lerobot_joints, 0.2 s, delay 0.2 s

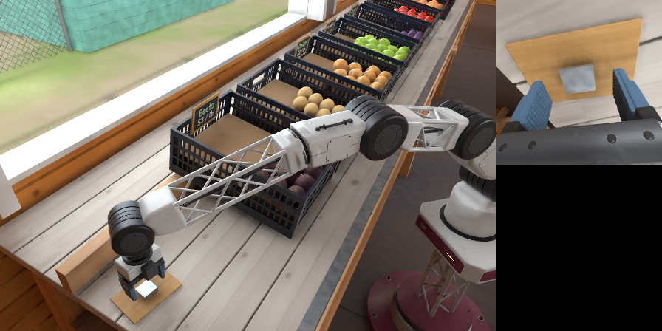R joints -8 47 22 37 0 75 63, 1201 167 44, -1 0 -100, -81 -58 0, 76. Camera 1093 799 824, -20 -79 -58, -97 24 0
{"j1.pos": -8.1, "j2.pos": 47.0, "j3.pos": 21.5, "j4.pos": 37.1, "j5.pos": 0.0, "j6.pos": 74.8, "j7.pos": 62.6, "grip.pos": 81}

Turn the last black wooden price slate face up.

{"j1.pos": -8.1, "j2.pos": 46.8, "j3.pos": 21.9, "j4.pos": 37.3, "j5.pos": -0.1, "j6.pos": 73.7, "j7.pos": 63.1, "grip.pos": 81}
